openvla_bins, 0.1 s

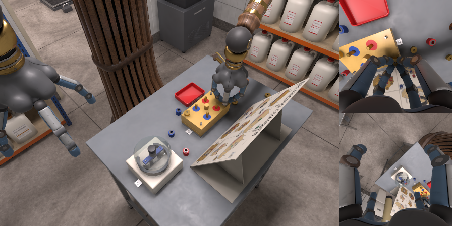R -289 24 569, 5 63 78, 72 -56 41, 195, tips 0 -110 179, 109 0 179, 0 109 179, -109 0 179. L 237 -59 969, 5 63 78, 32 -74 59, 14, tips 0 17 179, 17 -4 179, 0 -16 179, -14 2 178. Base. Camera 816, -5 -63 -78

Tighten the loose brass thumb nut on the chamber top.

128 128 128 128 128 128 255 128 128 128 128 128 128 128 128 128 128 128 128 128 128 128 128 128 128 17 128 128 128 128 128 128 128 128 128 128 128 129 128 128 128
